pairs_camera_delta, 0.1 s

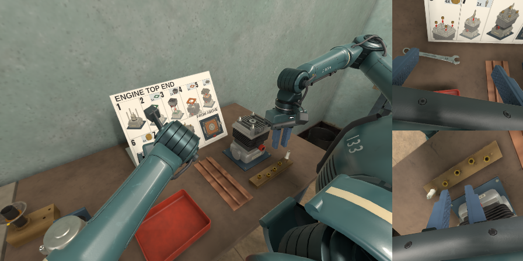R 276 44 598, 6 87 49, -97 17 -18, 23. L -85 62 503, -25 20 95, 92 -25 30, 110. Base. Camera 525, -2 -81 -58

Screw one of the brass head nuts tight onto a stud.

R: position x=-18 y=+25 z=-14 rotation rx=+3.3 ry=-15.4 rz=-8.7 | L: position x=-1 y=+1 z=-1 rotation rx=-0.1 ry=-0.1 rz=+0.0 | base forward=+0 left=+0 turn_left=+0.0
